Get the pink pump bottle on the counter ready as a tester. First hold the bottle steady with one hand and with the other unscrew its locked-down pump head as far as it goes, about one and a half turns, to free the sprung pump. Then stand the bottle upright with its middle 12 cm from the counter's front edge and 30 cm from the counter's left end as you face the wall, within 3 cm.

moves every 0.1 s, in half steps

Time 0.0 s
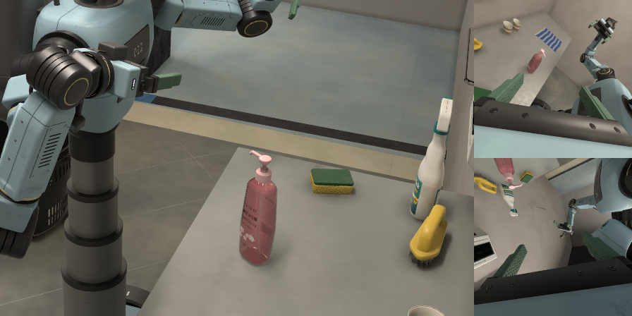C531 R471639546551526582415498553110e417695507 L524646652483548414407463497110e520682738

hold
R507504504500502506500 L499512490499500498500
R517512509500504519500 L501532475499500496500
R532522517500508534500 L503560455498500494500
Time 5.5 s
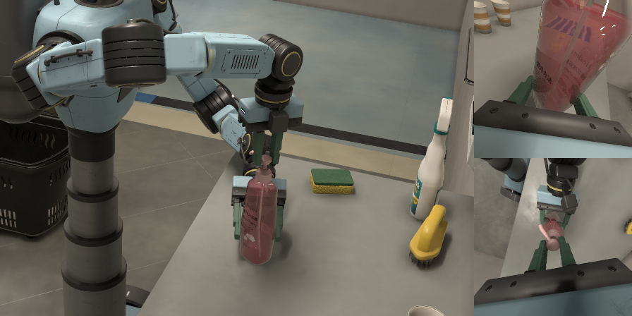C531 R526695571500600500591500540023e466627528 L524738567500544410400500500071e501727686

R500502500502424499500
R500502500502402499500e503522491
R500502500502392499500
R500502500502390499500e503522489
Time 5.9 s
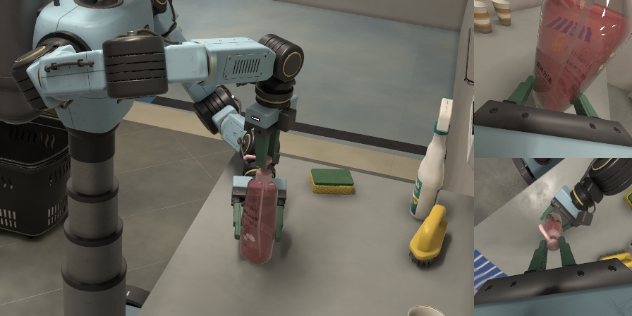C531 R526696571499600500548501588023e467631527 L524738567500544410400500500071e501727686

R500502500501390498500e501506496
R500502500504390499500
R500502500504390499500
R500502500502392499500e498500499
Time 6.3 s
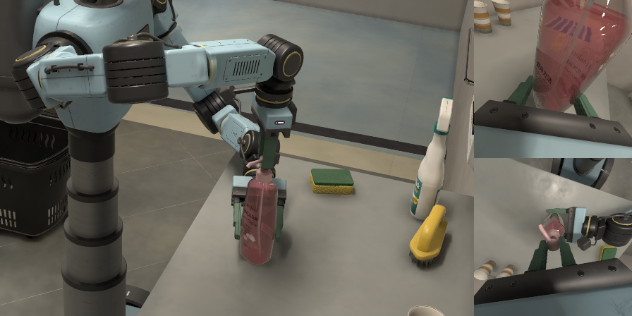C531 R526696571500600499469501595023e467632526 L524738567500544410400500500071e501727686

R500502500502392499500
R500502500502392499500
R500502500502392499500e500498500
R499502502502390499500
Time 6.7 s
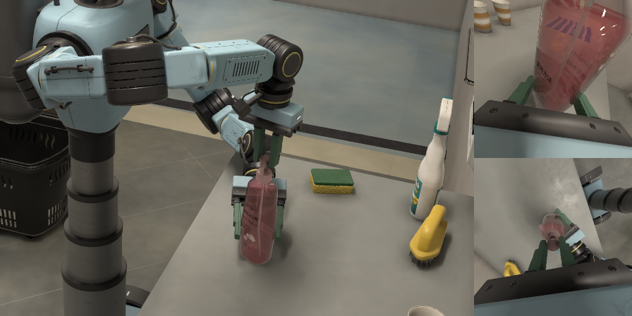C531 R526696571500600500415500552023e467632526 L524738567500544410400500500071e501727686

R499502502500390500500
R498502501500392500500e501500502
R500502500502392499500
R500502500502390499500e500500500
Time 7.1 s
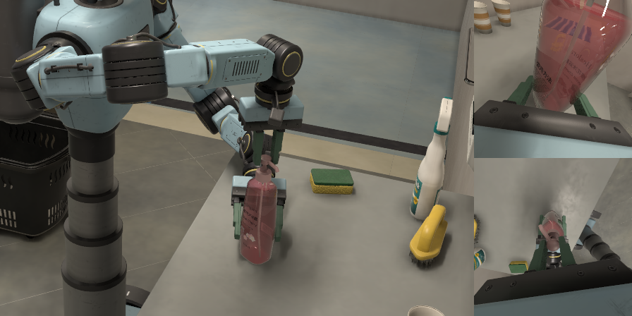C531 R526696571500600500406500465023e467632526 L524738567500544410400500500071e501727686

R500502500502390499500
R500502500502392499500
R498502501502392499500e499494502
R498502501502392499500
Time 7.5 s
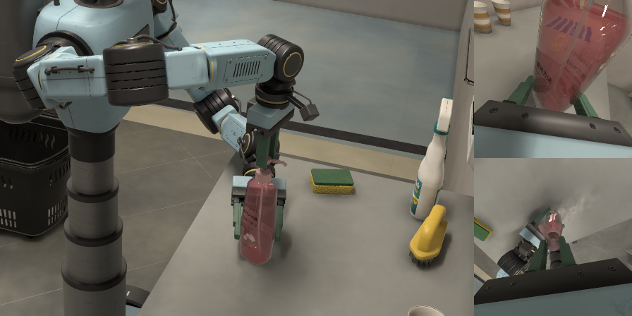C531 R526696571500600500460500408023e467632526 L524738567500544410400500500071e501727686

R499502502502390499500
R500502500502394499500
R500502500502414499500
R498502501502438499500
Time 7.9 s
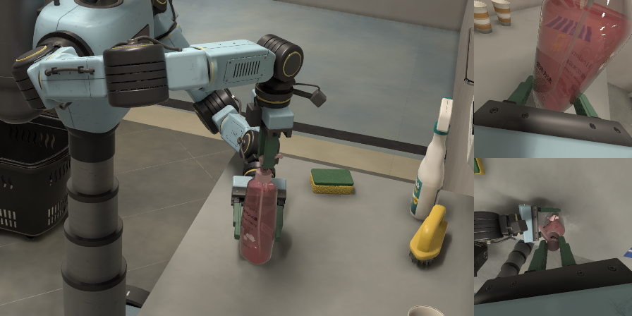C531 R526696571500600499533499406023e467633525 L524738567500544410400500500071e501727686

R498502501502466499500e500512494
hold
hold
R498502501501500502520
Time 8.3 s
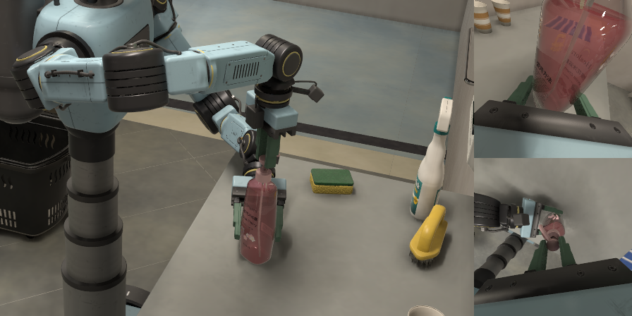C531 R526696571501600500547499412023e467634525 L524738567500544410400500500071e501727686

hold
hold
hold
R502498499500506500500
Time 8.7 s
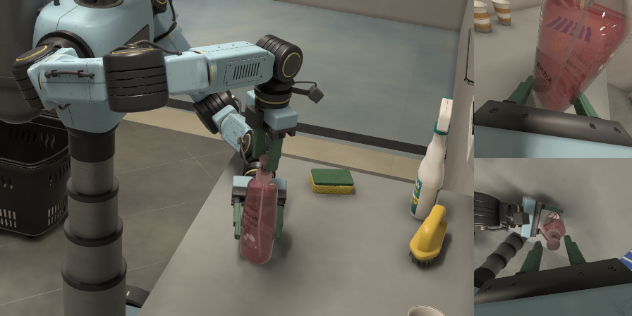C531 R526696571500600500547500412043e467635525 L524738567500544410400500500071e501727686

R500488500500524500500
R500478500500546500500
R500474500501576502500e494480506
R500476500499598502500e494478508
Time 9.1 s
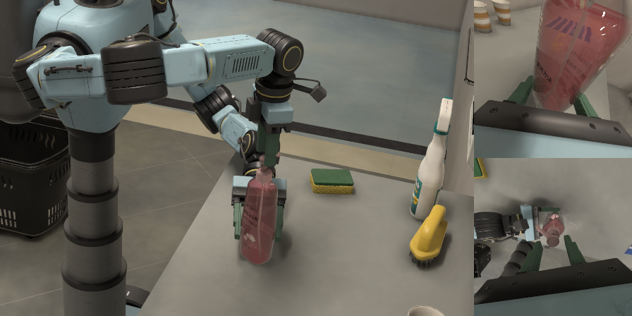C531 R526692571500600500515500401043e467632526 L524738567500544410400500500071e501727686

R500486500498608501500e494478508
R500496500498610501500e495478510
R500500500500610500500
R502500499500612500500e497482509
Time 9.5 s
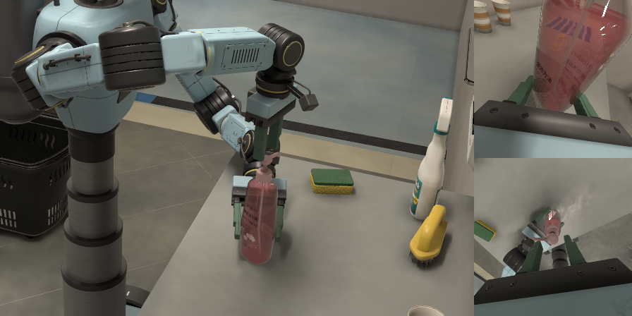C531 R526690571500600500439500421043e465627528 L524738567500544410400500500071e501727686

R500500500499612502500e499492504
R500500500499610502500e501498502
R500500500500610500500e500500500
R500500500500610500500e499500498
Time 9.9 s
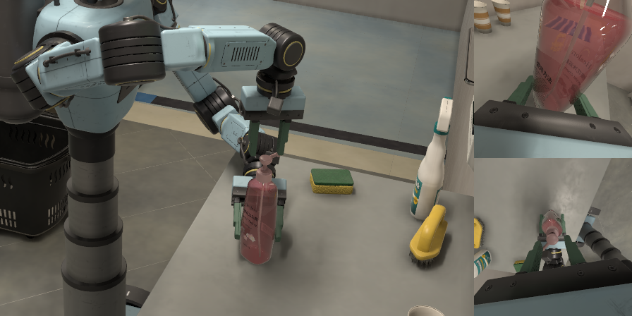C531 R526690571500600500400500491043e465625528 L524738567500544410400500500071e501727686

R500500500498610501500e500500500
R500500500498610501500e500500500
R500500500498610501500e500500500
R500500500500612500500e500500500
